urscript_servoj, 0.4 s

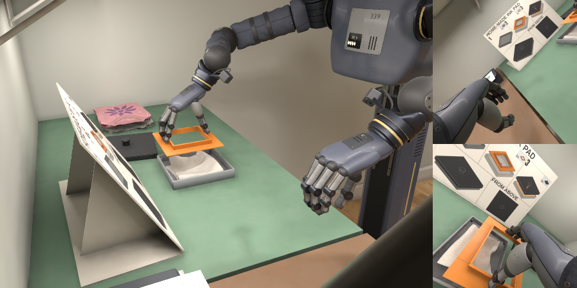R joints 67 39 -77 100 38 -77 70, 603 -163 95, 0 0 -100, 99 -15 0, 96, tips 15 -14 122, 21 105 125, 4 105 125, -13 104 122, -28 98 106. L joints 55 71 -62 104 65 -41 17, 576 328 131, 16 -6 -99, -93 34 -17, 35, tips 15 -22 124, 21 -72 126, 4 -72 125, -13 -73 122, -28 -74 109. Torso joints 672. Camera 1016 710 483, -46 -79 -40, -86 51 -2
servoj([1.1646, 0.6803, -1.3385, 1.7390, 0.6572, -1.3491, 1.2267]) # right
rq_move(0) # right
set_thumb([0.015, -0.014, 0.122]) # right
set_index([0.021, 0.105, 0.125]) # right
set_middle([0.004, 0.105, 0.125]) # right
set_ring([-0.013, 0.104, 0.122]) # right
set_little([-0.028, 0.098, 0.106]) # right
servoj([0.9537, 1.2363, -1.0899, 1.8207, 1.1382, -0.7170, 0.2997]) # left
rq_move(162) # left
set_thumb([0.015, -0.022, 0.124]) # left
set_index([0.021, -0.072, 0.126]) # left
set_middle([0.004, -0.072, 0.125]) # left
set_ring([-0.013, -0.073, 0.122]) # left
set_little([-0.028, -0.074, 0.109]) # left
set_torso([0.672])

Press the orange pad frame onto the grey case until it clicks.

servoj([1.1568, 0.6031, -1.3454, 1.6424, 0.6323, -1.3309, 1.2272]) # right
rq_move(18) # right
set_thumb([0.015, 0.008, 0.127]) # right
set_index([0.020, 0.093, 0.128]) # right
set_middle([0.004, 0.101, 0.125]) # right
set_ring([-0.012, 0.101, 0.123]) # right
set_little([-0.027, 0.098, 0.106]) # right
servoj([0.9533, 1.2367, -1.0899, 1.8206, 1.1395, -0.7161, 0.2989]) # left
set_index([0.021, -0.072, 0.125]) # left
set_little([-0.028, -0.075, 0.109]) # left
